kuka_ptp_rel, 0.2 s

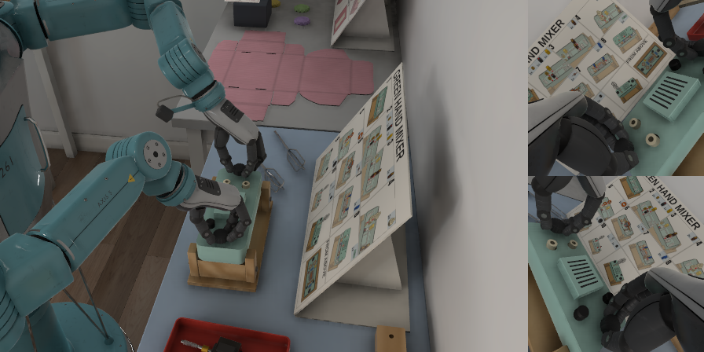R joints 105 50 -92 116 63 -68 58, 535 -168 114, 0 0 -100, 97 26 0, 16, tips 10 32 124, 24 62 125, 6 64 125. L joints 105 20 -93 96 62 -69 61, 567 6 114, 0 1 -100, -93 36 1, 15, tips 21 -31 124, 25 -61 125, 7 -60 125. Torso joints 246. Base. Camera 603 -784 768, 1 76 -65, 100 -2 -1

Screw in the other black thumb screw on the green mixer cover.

R: PTP_REL {A1 -0.37, A2 -5.34, A3 0.33, A4 0.27, A5 -4.73, A6 -13.82, A7 21.13}
R: GRIP(0.3)
R: SET_thumb({thumb_x 1.7, thumb_y 0.5, thumb_z -1.1})
L: PTP_REL {A1 -2.20, A2 2.57, A3 2.64, A4 -3.76, A5 11.21, A6 8.22, A7 -27.10}
L: GRIP(0.2)
